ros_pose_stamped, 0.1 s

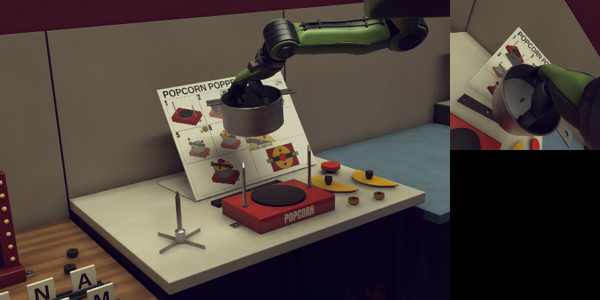R 361 -426 218, -3 -21 -98, 72 -69 13, 96, tips 13 -7 122, 21 118 116, 4 112 119, -11 115 115. Base. Camera 203 945 528, 16 -95 -28, -99 -15 -5
pose: {position: {x: 0.3608, y: -0.4256, z: 0.2184}, orientation: {x: 0.916, y: 0.386, z: -0.055, w: 0.092}}
gripper: {position: 0.0960}
thumb: {thumb_x: 0.0126, thumb_y: -0.0072, thumb_z: 0.1221}
index: {index_x: 0.0208, index_y: 0.1180, index_z: 0.1160}
middle: {middle_x: 0.0037, middle_y: 0.1121, middle_z: 0.1190}
ring: {ring_x: -0.0112, ring_y: 0.1154, ring_z: 0.1148}
base: {forward: 0.0000, left: 0.0000, turn_left: 0.000}

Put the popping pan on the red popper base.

pose: {position: {x: 0.3411, y: -0.3889, z: 0.1960}, orientation: {x: 0.890, y: 0.451, z: -0.042, w: 0.063}}
thumb: {thumb_x: 0.0149, thumb_y: -0.0265, thumb_z: 0.1145}
index: {index_x: 0.0209, index_y: 0.1208, index_z: 0.1150}
middle: {middle_x: 0.0036, middle_y: 0.1220, middle_z: 0.1151}
ring: {ring_x: -0.0128, ring_y: 0.1230, ring_z: 0.1112}
